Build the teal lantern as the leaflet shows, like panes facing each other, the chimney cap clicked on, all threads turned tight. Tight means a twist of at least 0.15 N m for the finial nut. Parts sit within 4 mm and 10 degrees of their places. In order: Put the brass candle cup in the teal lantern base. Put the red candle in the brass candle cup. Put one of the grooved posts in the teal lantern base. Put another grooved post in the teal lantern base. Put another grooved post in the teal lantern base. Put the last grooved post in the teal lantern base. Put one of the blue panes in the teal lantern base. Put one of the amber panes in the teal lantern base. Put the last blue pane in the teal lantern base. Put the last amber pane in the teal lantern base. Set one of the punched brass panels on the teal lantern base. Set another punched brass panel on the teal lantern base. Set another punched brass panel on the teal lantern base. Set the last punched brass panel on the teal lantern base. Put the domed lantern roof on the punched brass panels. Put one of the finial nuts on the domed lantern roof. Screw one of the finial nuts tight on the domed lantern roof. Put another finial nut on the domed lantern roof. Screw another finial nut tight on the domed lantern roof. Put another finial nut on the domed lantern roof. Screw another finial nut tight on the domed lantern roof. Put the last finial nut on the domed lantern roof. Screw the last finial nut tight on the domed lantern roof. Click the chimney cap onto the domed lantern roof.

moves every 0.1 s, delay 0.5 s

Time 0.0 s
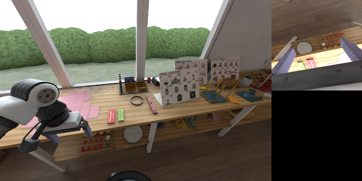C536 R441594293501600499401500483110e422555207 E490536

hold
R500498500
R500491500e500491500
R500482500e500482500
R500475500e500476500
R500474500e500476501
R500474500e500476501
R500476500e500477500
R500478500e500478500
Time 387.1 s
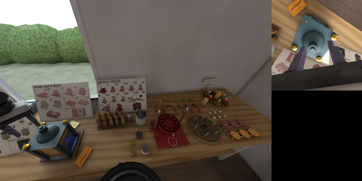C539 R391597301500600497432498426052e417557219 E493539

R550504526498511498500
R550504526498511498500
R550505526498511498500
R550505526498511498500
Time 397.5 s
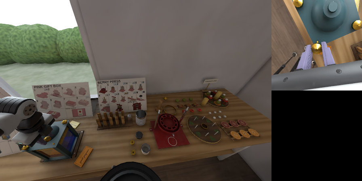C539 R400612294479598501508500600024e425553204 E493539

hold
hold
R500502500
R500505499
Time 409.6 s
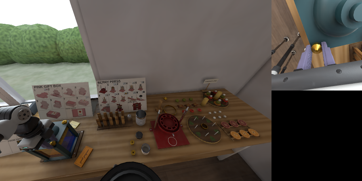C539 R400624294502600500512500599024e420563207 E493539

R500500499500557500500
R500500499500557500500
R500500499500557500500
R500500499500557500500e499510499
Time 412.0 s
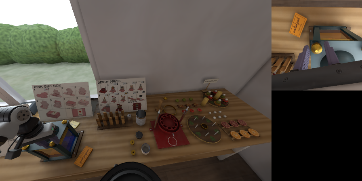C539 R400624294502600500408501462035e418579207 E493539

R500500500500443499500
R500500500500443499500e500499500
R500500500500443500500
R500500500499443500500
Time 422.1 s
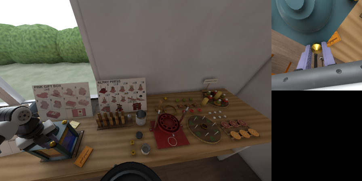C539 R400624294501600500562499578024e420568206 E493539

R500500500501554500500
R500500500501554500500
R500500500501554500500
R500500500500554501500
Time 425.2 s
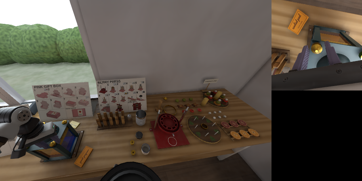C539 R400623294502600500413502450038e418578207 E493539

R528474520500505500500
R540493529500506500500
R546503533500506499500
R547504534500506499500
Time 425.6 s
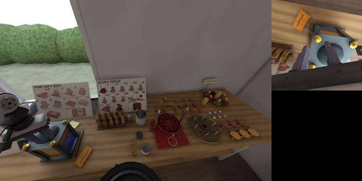C539 R401604295501600500413501451038e419564209 E493539

R547504533500506500500
R547504533500506500500e494491536
R547504533501506500500e496491539
R548503534501507499500e497492542
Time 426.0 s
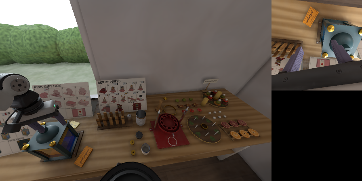C539 R413598303501600500410501457069e418560214 E493539

R547504534500507499500
R547504533500507500500
R547504533501507500500
R547503533501507499500
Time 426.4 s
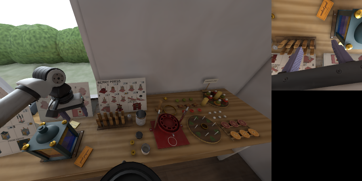C539 R435599319501600500406501465069e414556233 E493539

R547503533500506499500
R547503533500506500500
R547504533501507500500
R547504533501507500500e521495549
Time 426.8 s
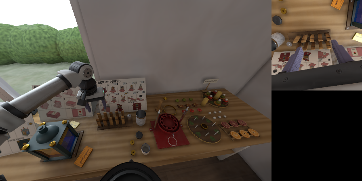C539 R454601333501600500403501475069e415553253 E493539

R547503533501507500500
R547503533501506500500
R547503533501506499500
R547503533500507499500
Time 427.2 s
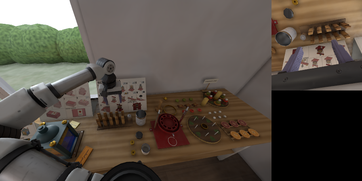C539 R474602347501600500401501484069e420551275 E493539

R547504533500507500500
R547504533501507500500
R547503533501506500500
R547503533501506500500
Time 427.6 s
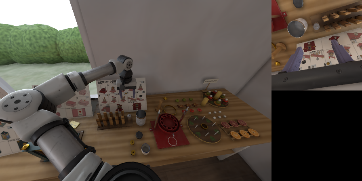C539 R493604361501600500400501494069e431550295 E493539

R547503533501507500500
R546504533501507499500
R546504533501507499500
R546504533501506500500
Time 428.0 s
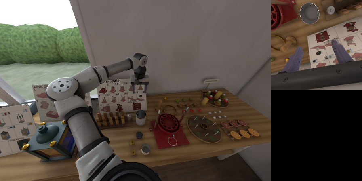C539 R513605375501600500400501503069e448552313 E493539

R545503532501506500500
R542503530501506500500
R533503524501505500500
R523502517501504500500
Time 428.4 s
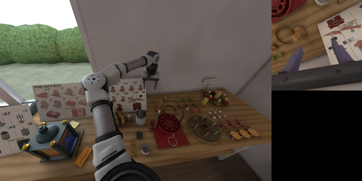C539 R532607388502600500401502513069e468556325 E493539

R510501509
R503500504
hold
hold
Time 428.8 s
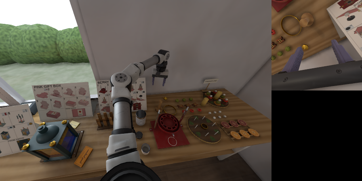C539 R550608400501600500402501521069e491559332 E493539

hold
B502496500
B506488500
B511478500
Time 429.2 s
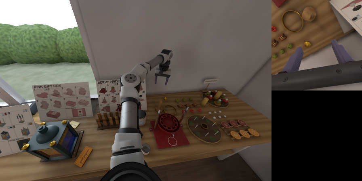C539 R553609403501600500403501523069e496560333 E493539

B515470500
B518465500
B520463500
B520463499
B518464499
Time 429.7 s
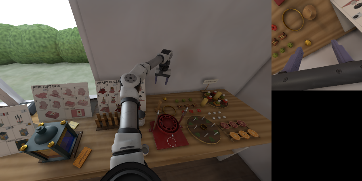C539 R553608403501600501403501523069e496560333 E493539

B516469500
B513476500
B508484500
hold
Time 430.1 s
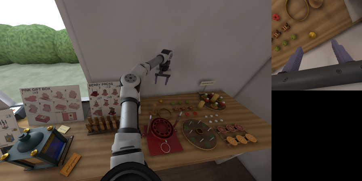C539 R553609403501600500403501523069e496560333 E493539

hold
hold
hold
hold
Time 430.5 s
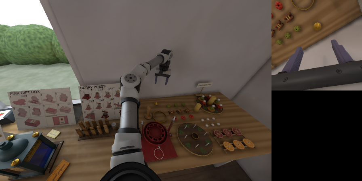C539 R552609403501600500403501523069e495560332 E493539

hold
hold
hold
hold
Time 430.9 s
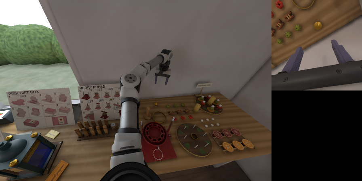C539 R553608403501600500403501523069e496560333 E493539

R500511501
R500523501
R499538502
R499547501
R500552501
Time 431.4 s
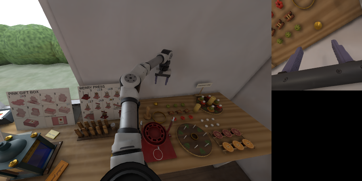C539 R553609403501600500403501523069e496560333 E493539

R500553501
R500551500
R500548500
R500537500
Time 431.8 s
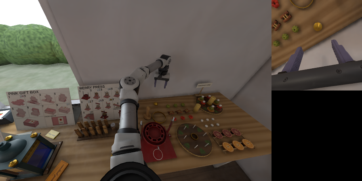C539 R552620404501600500403501523069e495564334 E493539

R500526500
R500513501
hold
R500500500
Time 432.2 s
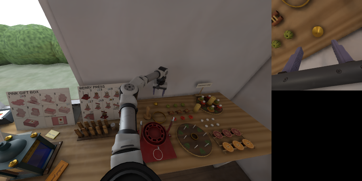C539 R552644403501600500403501523069e493577335 E493539

hold
R500501500500500500488
R499509500
R498519500
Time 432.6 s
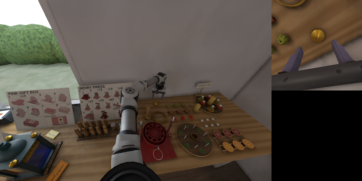C539 R552651404501600500403501523069e494581335 E493539

R497527499
R497529499
R498525500
R499521500
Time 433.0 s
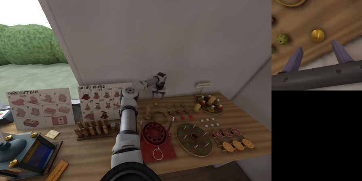C539 R552652404501600500403501523066e494581335 E493539

R500518500
R500516500
R500509500
R499503500
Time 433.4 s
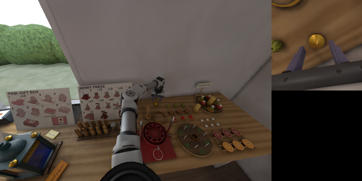C539 R551662403501600500403501523057e494586335 E493539

hold
R500500500500500500460
R500500500500500500460
R500500500500500500460
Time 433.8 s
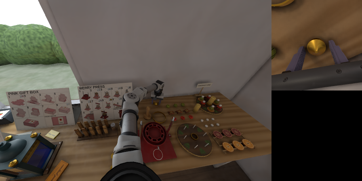C539 R551669403501600500403501523057e495590335 E493539

R500500500500500500460
R500500500500500500490
R500500500500500500490
R500500500500500500490
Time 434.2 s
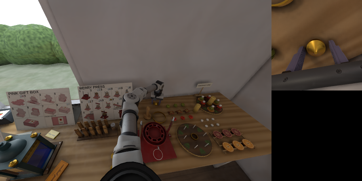C539 R551670403501600500403501523054e495590335 E493539

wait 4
R500488500
R500474500
R500458500
R501449499
R501443500
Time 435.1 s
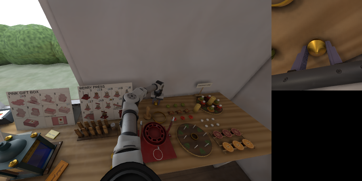C539 R551670403501600500403501523042e495590335 E493539

R500443500
R500443499
R500442499
R500442499
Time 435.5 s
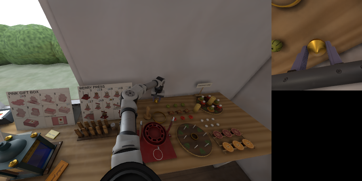C539 R551657403501600501403501523042e493585335 E493539

R498444498500499500500
R487451491500497500500
R472461484500494500500
R460477477499492500500
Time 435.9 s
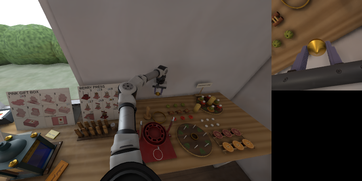C539 R551630403501600500403501523042e492570334 E493539

R453490474499490500500
R450497472499489500500
R449497471499489500500
R449497470499489500500
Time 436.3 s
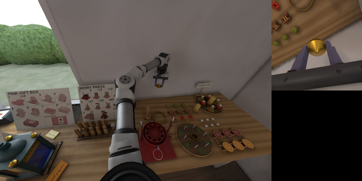C539 R546610400501600501402501519042e486559332 E493539

R449498470499489500500
R449498471499490500500e454493466
R449498471499490500500e458492464
R450498471499489500500e461493462
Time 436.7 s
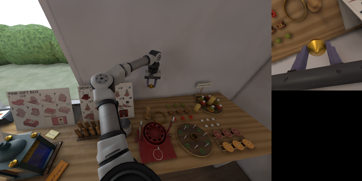C539 R526606388501600501400501504042e463555323 E493539

R449498471499489500500
R449498471499489500500
R449497471499489500500
R450497471499489500500
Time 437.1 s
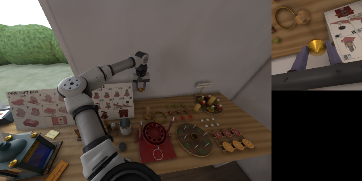C539 R505605376501600501401501489042e444552309 E493539

R450497471499490500500
R450497471500490500500
R449497471500490500500
R449496471499489500500
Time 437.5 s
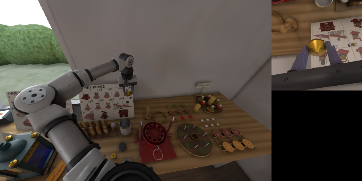C539 R487604365501600501403501476042e432551296 E493539

R450497471499489500500e488499455
R450497471499490500500e491499455
R450497471500490500500
R450496471500489500500
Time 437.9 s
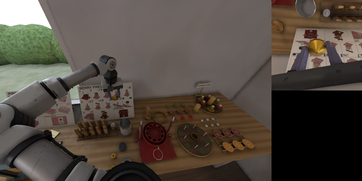C539 R463602351501600501409501460042e419551272 E493539

R450496471499489501500
R450497471499490501500
R450497471500490500500
R449496471500489500500
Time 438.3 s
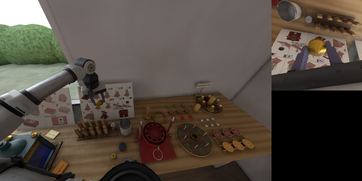C539 R443601339502600501416502446042e415552253 E493539

R449496471500489500500
R450497471499489500500e504499476
R451497471499490501500
R450496471499490501500
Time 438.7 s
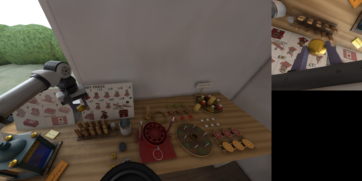C539 R425600328501600500424501435042e414553241 E493539

R450497471500489500500
R450497471500489500500
R450496471500490501500
R450496471500490501500
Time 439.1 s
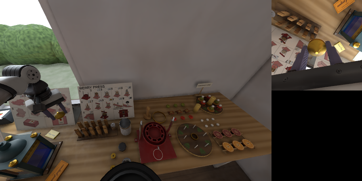C539 R401598315502600500436501423042e416554227 E493539

R450496471500489501500
R452497472499490500500
R456497474499491501500
R467502481500493501500
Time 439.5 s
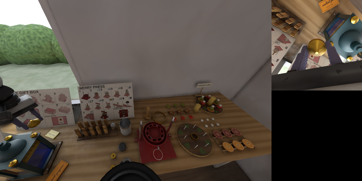C539 R380596302502600500448501414042e417555222 E493539

R479507488500495501500
R490506495
hold
hold
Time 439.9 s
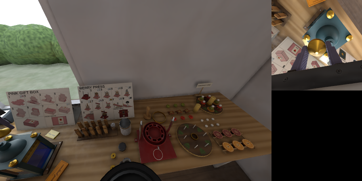C539 R360595290502600500461501408042e416556223 E493539

hold
R500510500
R500520500
R500525500
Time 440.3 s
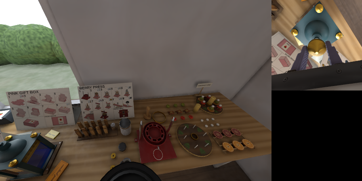C539 R355597287501600500466501406042e416557224 E493539

R500521501
R500513501
hold
hold
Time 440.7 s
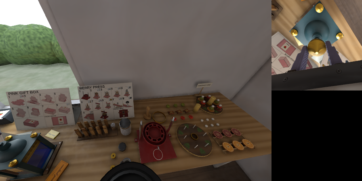C539 R355601287501600500465501406042e415559223 E493539

hold
R500502500
R500504500
R500506500
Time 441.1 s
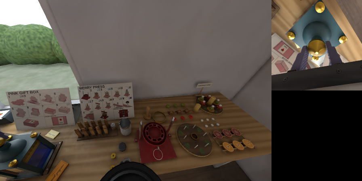C539 R355607287501600500466501406042e415562222 E493539

R500506500
R500506500
R500506500
R500508500
R500510500
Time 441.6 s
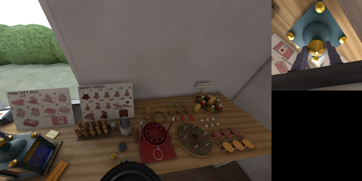C539 R355608288501600500465501406042e415562222 E493539

hold
hold
R500506500
R500503500
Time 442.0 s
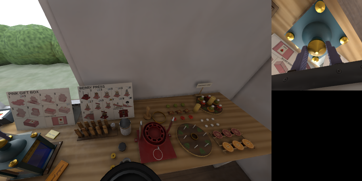C539 R355610288500600501465501406042e415563222 E493539

R500500500
R500497500
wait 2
R500498500
R500499500500500500518
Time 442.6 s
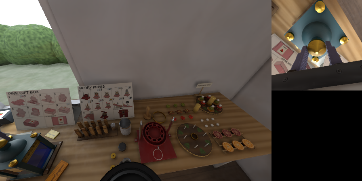C539 R355609287501600500465501406042e415563222 E493539

hold
hold
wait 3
R500500500
R500492500
